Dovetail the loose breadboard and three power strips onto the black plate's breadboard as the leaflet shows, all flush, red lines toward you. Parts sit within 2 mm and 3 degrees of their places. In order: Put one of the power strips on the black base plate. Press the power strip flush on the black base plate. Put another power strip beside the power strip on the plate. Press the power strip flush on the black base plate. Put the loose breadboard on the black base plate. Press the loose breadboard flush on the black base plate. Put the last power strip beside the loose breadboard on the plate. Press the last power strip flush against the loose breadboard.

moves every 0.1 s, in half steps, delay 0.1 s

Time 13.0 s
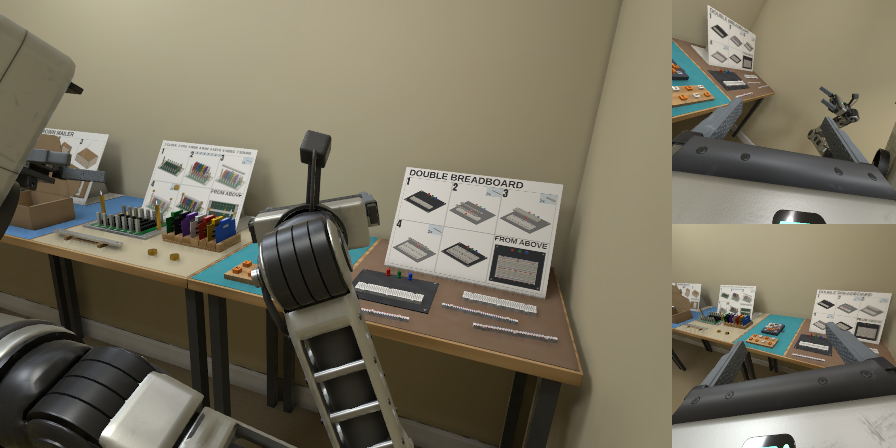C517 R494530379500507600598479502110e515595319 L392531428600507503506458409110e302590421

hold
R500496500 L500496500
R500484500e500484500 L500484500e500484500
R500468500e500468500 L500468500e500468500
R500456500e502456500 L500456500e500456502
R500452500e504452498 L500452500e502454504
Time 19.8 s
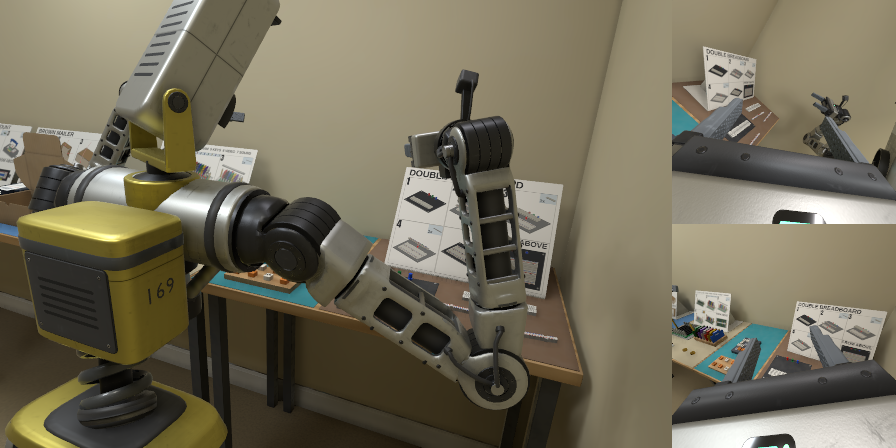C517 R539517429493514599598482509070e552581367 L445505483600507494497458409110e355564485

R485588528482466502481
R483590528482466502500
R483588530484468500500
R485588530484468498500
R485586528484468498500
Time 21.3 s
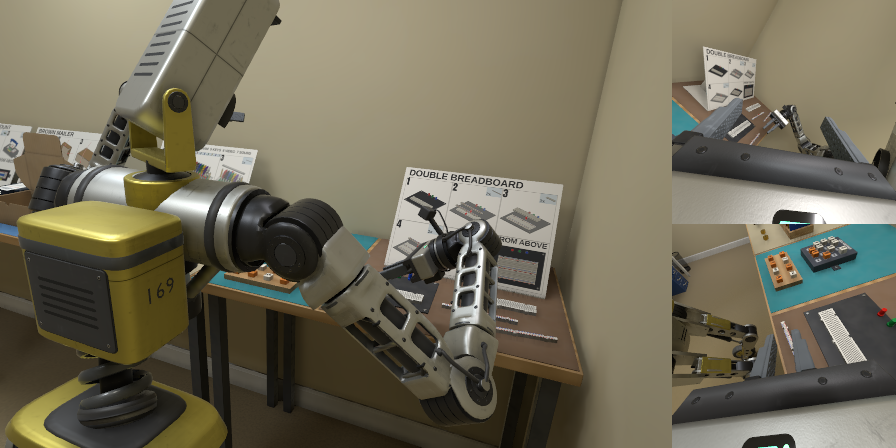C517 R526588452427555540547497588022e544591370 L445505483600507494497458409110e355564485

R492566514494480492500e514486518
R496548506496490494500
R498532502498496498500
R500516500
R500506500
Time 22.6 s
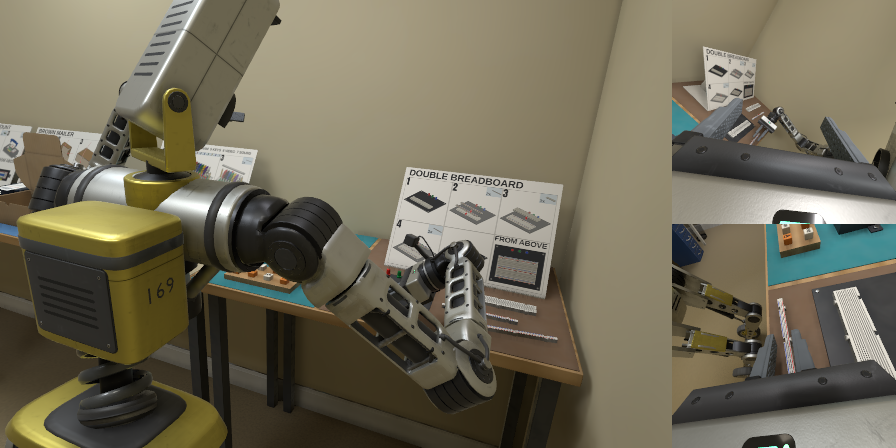C517 R524606456425562525531500595022e546590375 L445505483600507494497458409110e355564485

R500516502
R500510502
hold
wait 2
R500500500500500500478
hold
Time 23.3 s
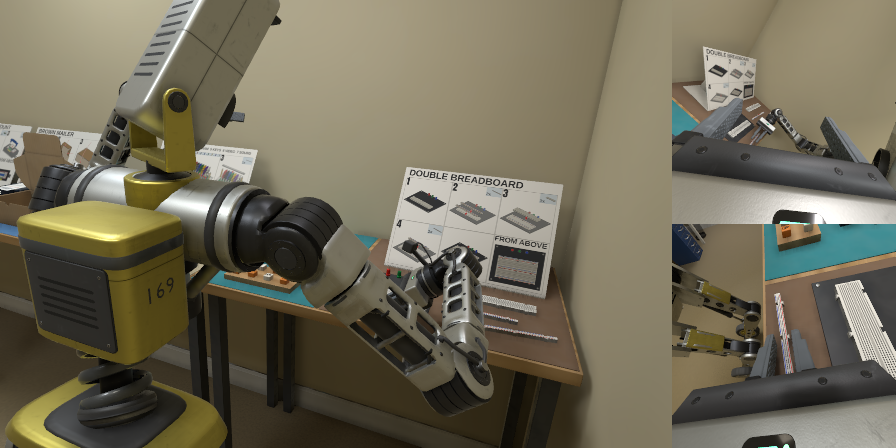C517 R524609456425562525531500595022e545591375 L445505483600507494497458409110e355564485

hold
hold
R500488502500502500500
R502470502500506500500
R502464504500516500500
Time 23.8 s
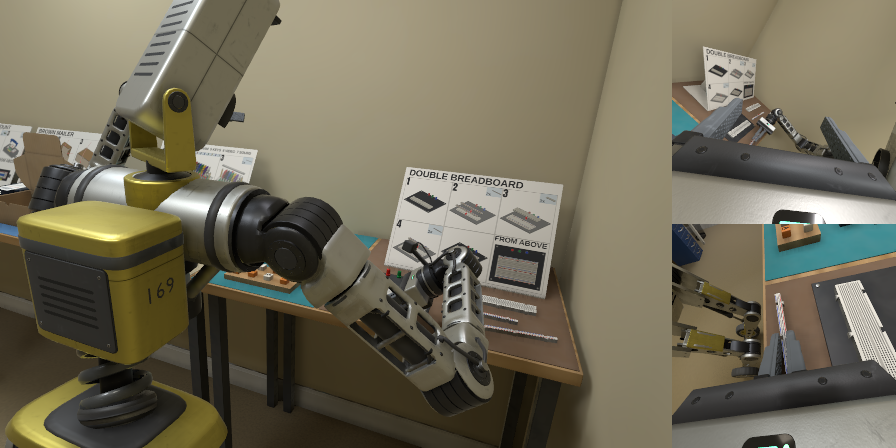C517 R524608456425562525532500595008e545591375 L445505483600507494497458409110e355564485

R502474508500526500500
R502484510500534500500
R504488510500538500500
R504490510500540498500e485510466
R506490510500538498500
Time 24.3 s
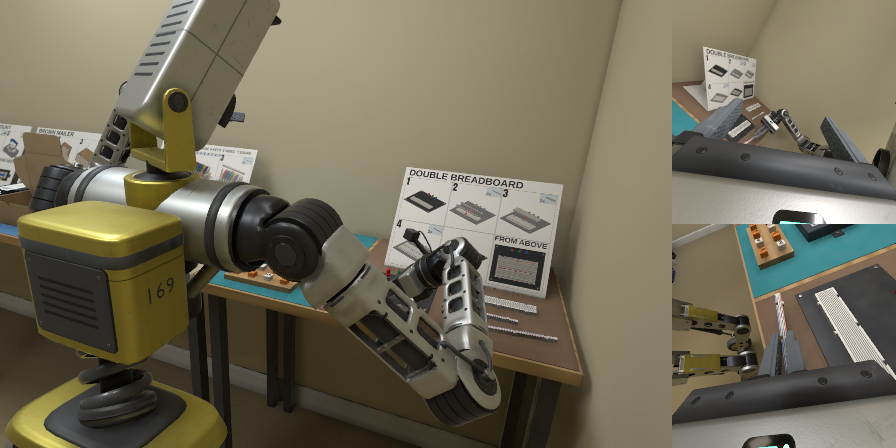C517 R525602458434562543554500584008e545590368 L445505483600507494497458409110e355564485

R506492512500538500500
R506494512500538500500
R504494514500538500500
R506494514500538500500
R506494514500538500500
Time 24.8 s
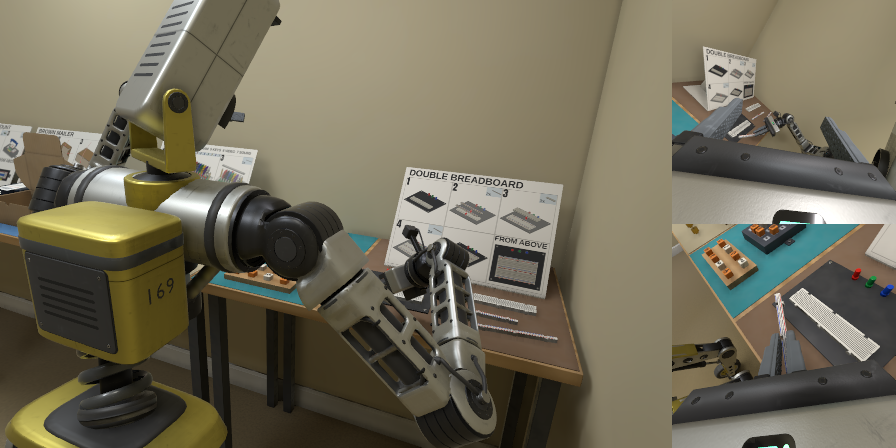C517 R526599461454563563581500559008e541592361 L445505483600507494497458409110e355564485

R506496512500538500500
R506496512498540500500e480518500
R506498514498540500500
R506498514500538500500
R508498512500538500500
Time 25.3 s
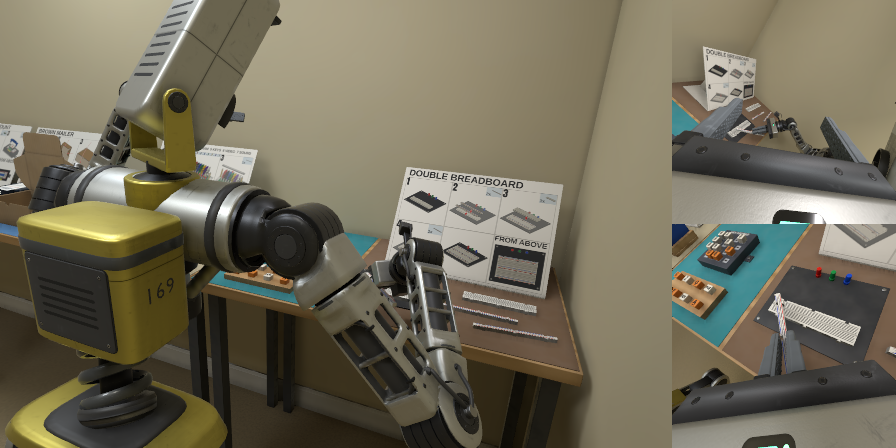C517 R528598465480563575597500526008e536596360 L445505483600507494497458409110e355564485

R508498512498538500500
R506498514498538500500
R506498514500540500500
R508498514500540498500
R506498512500536498500
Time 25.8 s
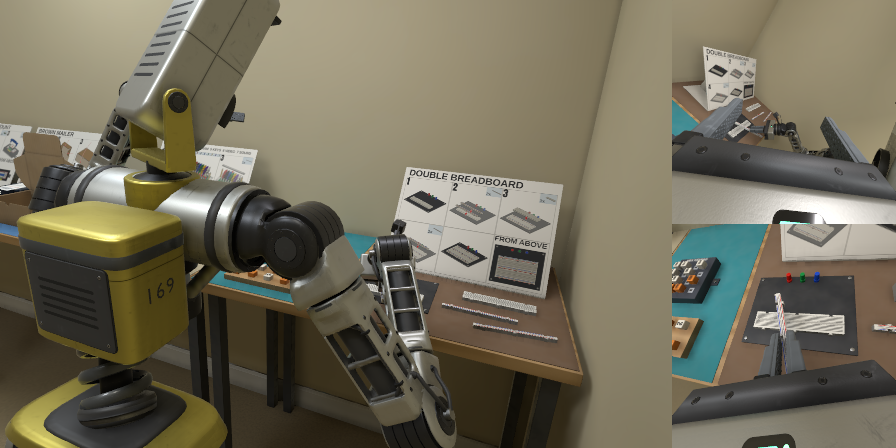C517 R529598469507564577600500490008e530602366 L445505483600507494497458409110e355564485

R506500508498530500500
R504498508498524500500e517492526
R502498512500522500500e594434514
R502500510500524500500e640382517
R506502506500524502500e625368531
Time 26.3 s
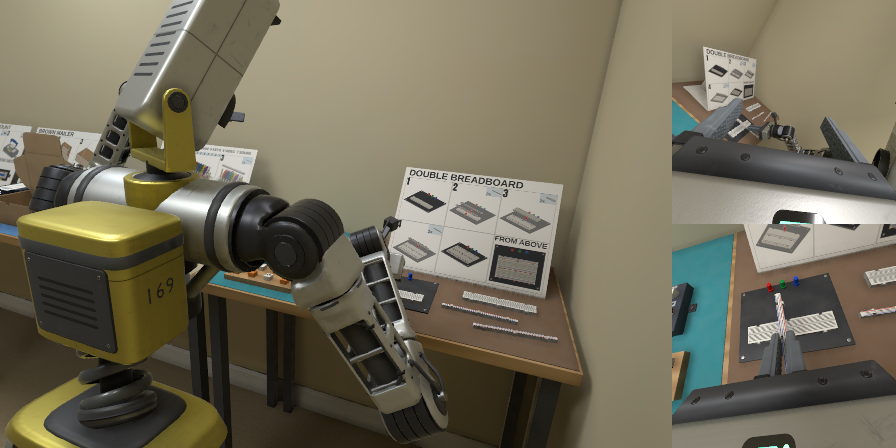C517 R530597472528564572593500464008e535600375 L445505483600507494497458409110e355564485

R510502504500526502500e587384546
R510504504498530502500e553412559
R508504506498534502500e524444569
R506500510498536500500e504472574
R504500512500536500500e490490572
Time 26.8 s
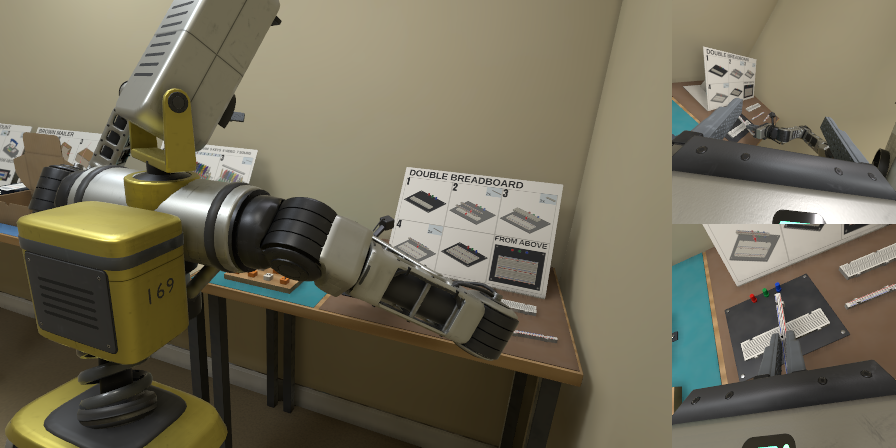C517 R532598474546564561580500440008e556574388 L445505483600507494497458409110e355564485

R504500512500538500500e482500570
R504502510500538502500e479500566
R506502510498538502500e481492564
R506502512498538500500e483480564
R504500512500538500500e488448568
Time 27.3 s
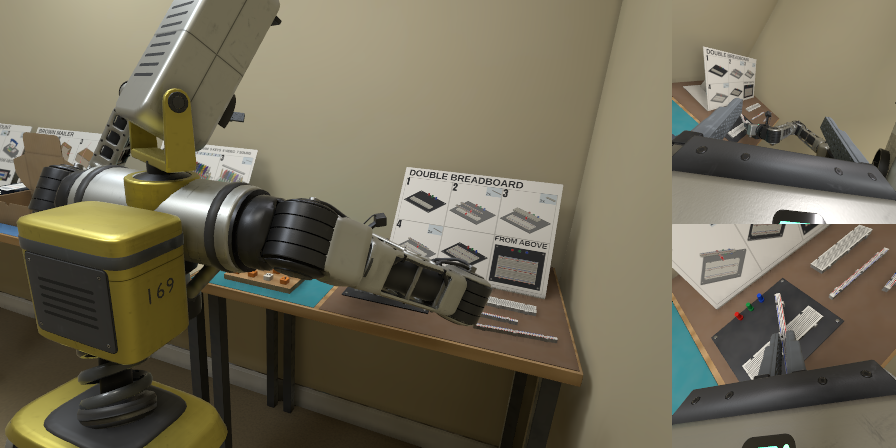C517 R534598477564565541554500416008e552572406 L445505483600507494497458409110e355564485

R504500512500538500500e494416568
R506500510500538502500e489414564
R506502510500540502500e481432556
R506502510500540502500e473446551
R504502510500538500500e471462543
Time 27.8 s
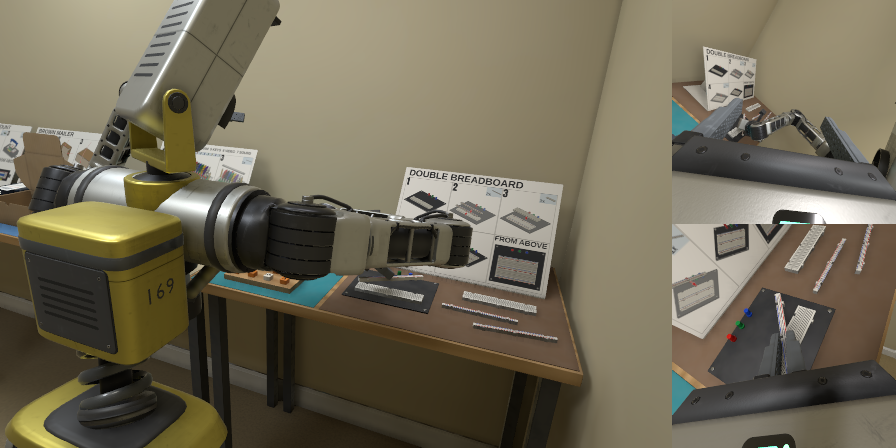C517 R535598480574565515521500402008e548554424 L445505483600507494497458409110e355564485

R504502510502538500500e469470539
R504504510502538502500e471476533
R504506512500538502500e469480531
R502506510500536500500e467482531
R502508510500532500500e467484529
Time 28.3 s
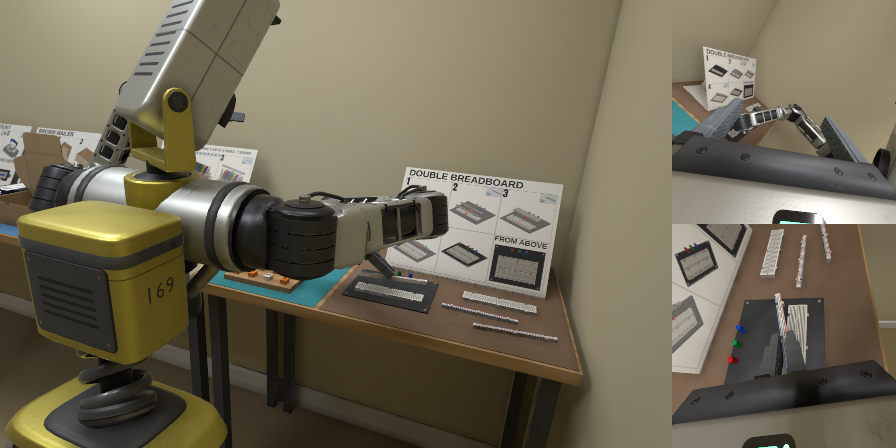C517 R536599483574566488484500401008e540546434 L445505483600507494497458409110e355564485

R502510508500528500500e471492523
R502514508500518500500e476496519
R502520506502508500500e486502512
R502516502e494502506
hold
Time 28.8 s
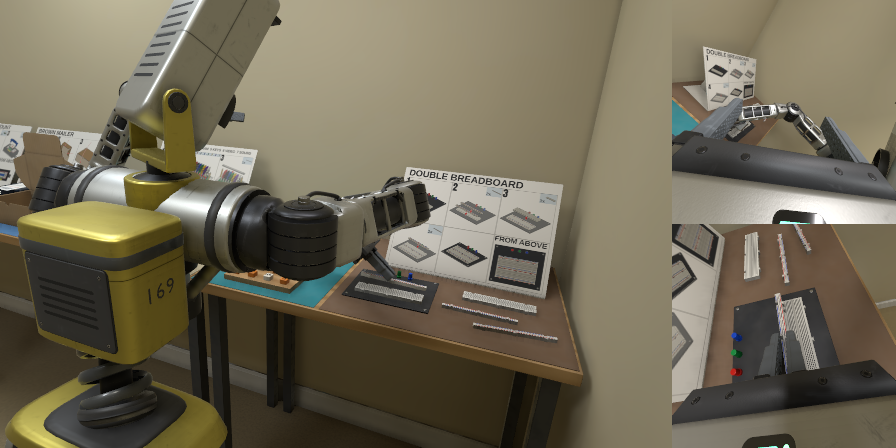C517 R537603485570566473463500407008e533544440 L445505483600507494497458409110e355564485

hold
R500500500
hold
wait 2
R496504504498500500500
R494508506e488496508
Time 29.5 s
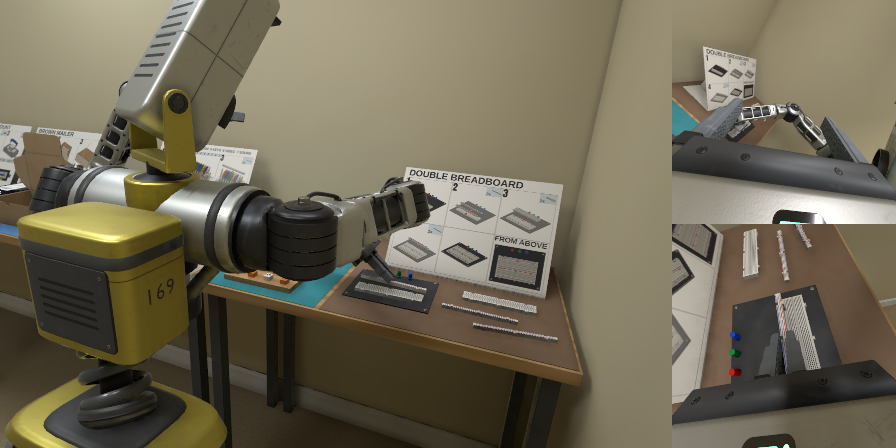C517 R537604485570566473464500407008e533544440 L445505483600507494497458409110e355564485

R494508504e488494510
R498504498e496492504
R502504496e500488500
R504502498e500486502
R502504500e496494504
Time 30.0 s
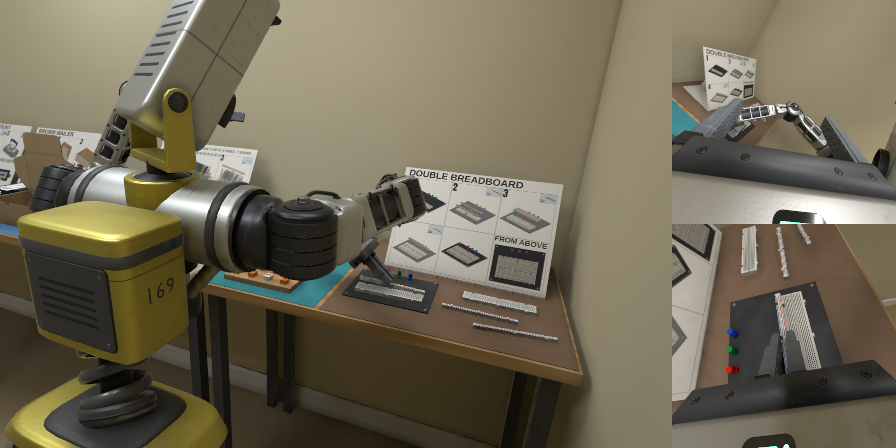C517 R536605485570566472464500407008e531543442 L445505483600507494497458409110e355564485

R500504502e492492504
R500506502e494500506
R500508502500500498500e494504504
R500506500498500496500
R500506500498500494500
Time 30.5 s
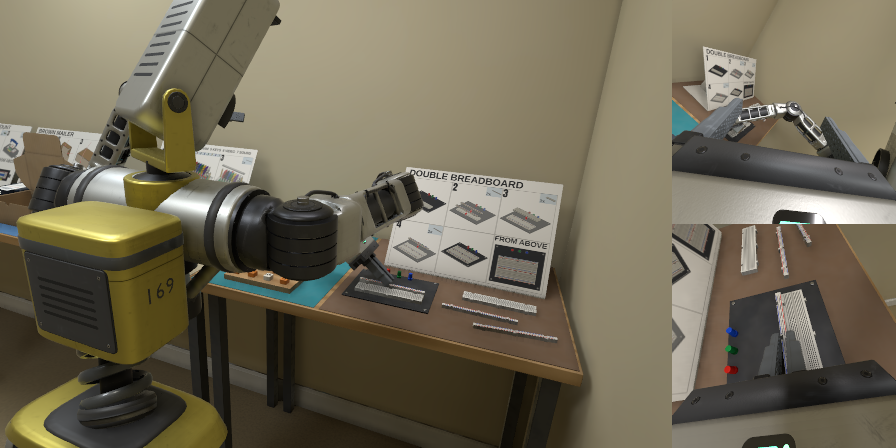C517 R536606485571565472463500407008e529542443 L445505483600507494497458409110e355564485

R500504500498500496500
R500504500
hold
hold
R500500500500500500514
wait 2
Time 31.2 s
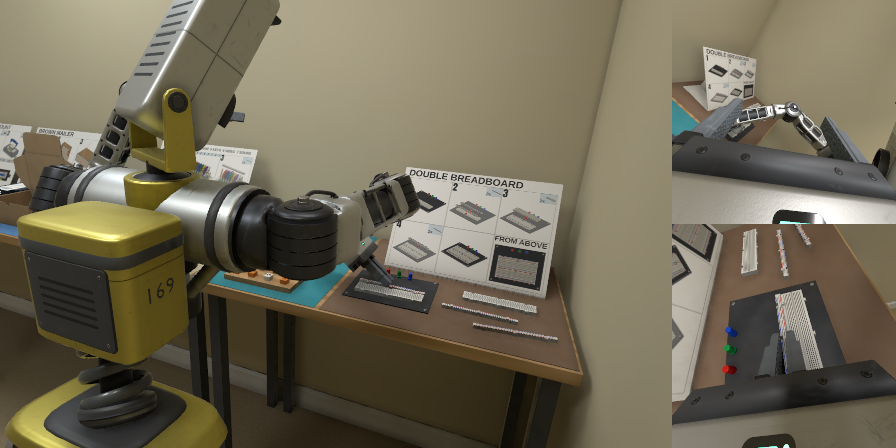C517 R536607485572563471463499407008e528542444 L445505483600507494497458409110e355564485

hold
R500496498
R500492496
R498490490
R496496478
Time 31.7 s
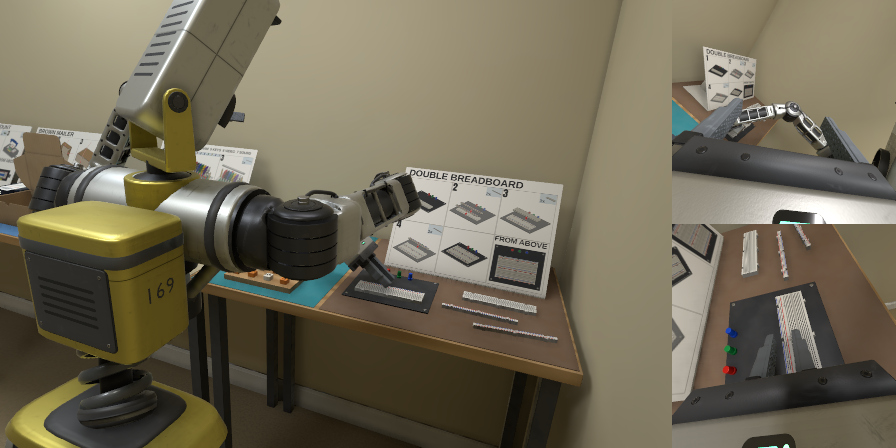C517 R536606485572563471463499407022e528542443 L445505483600507494497458409110e355564485

R497502476
R498510488
R500512498
R500512500
hold
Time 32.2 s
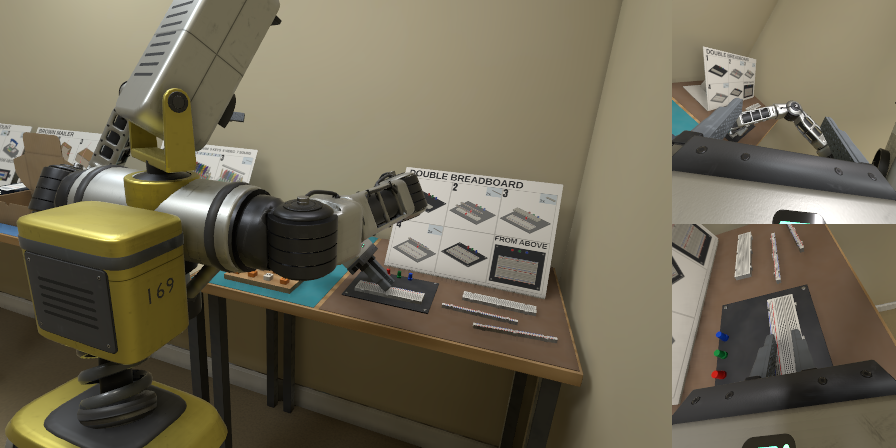C517 R536607481572563471463500407022e531541442 L445505483600507494497458409110e355564485

R500506500500498500500
hold
hold
R504484496
R512464492e514464488
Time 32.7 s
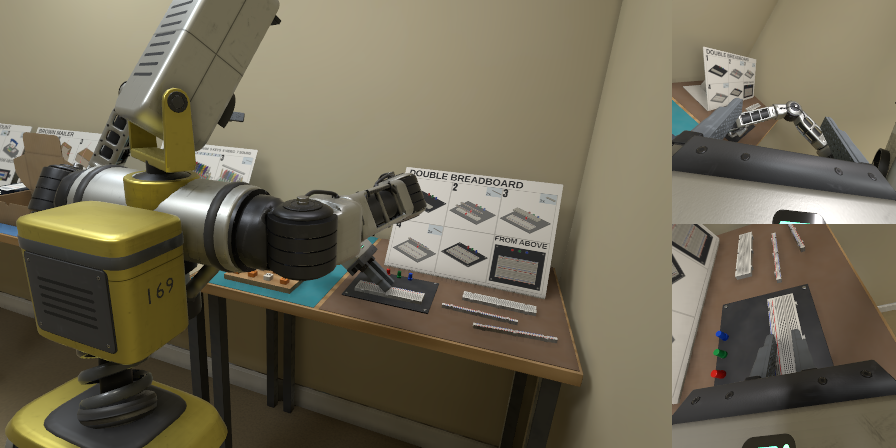C517 R536607481573562472464500407022e530542442 L445505483600507494497458409110e355564485

R539454477500498500500e529448477
R561462459500498498500e547450457
R577476448500498498500e559466443
R583488446500496498500
R583496446498496498500
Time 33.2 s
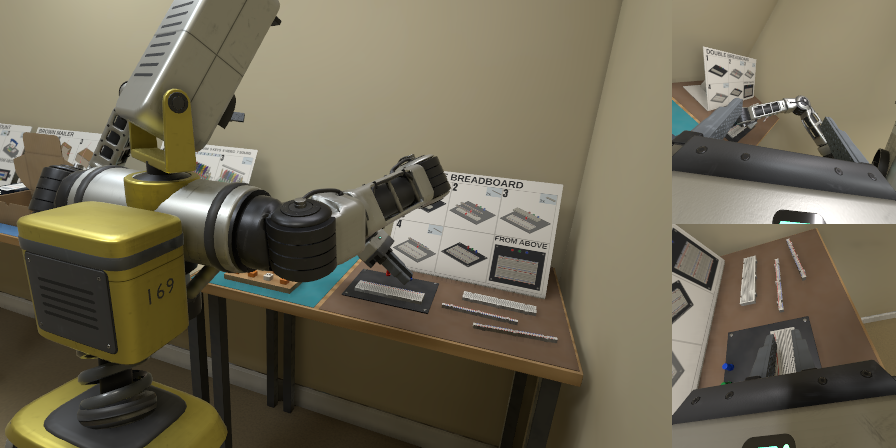C517 R548598473574562473465500406022e540531433 L445505483600507494497458409110e355564485

R583498444498496498500e554498431
R585500444
R585500444500496498500
R583500444
R583500444498496498500
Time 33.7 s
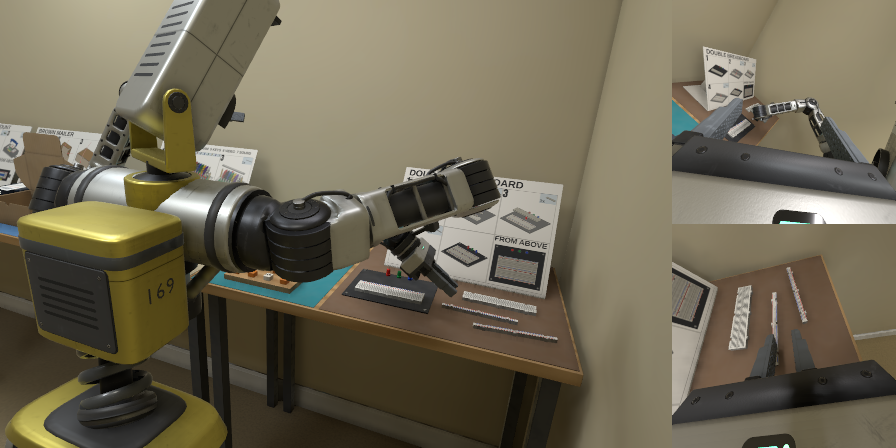C517 R571598458576561475469500405022e555530414 L445505483600507494497458409110e355564485

R583504446498496498500e534526415
R579510448500496498500
R567518453e517528438
R551524467500498498500e511528456
R528526483e504518482
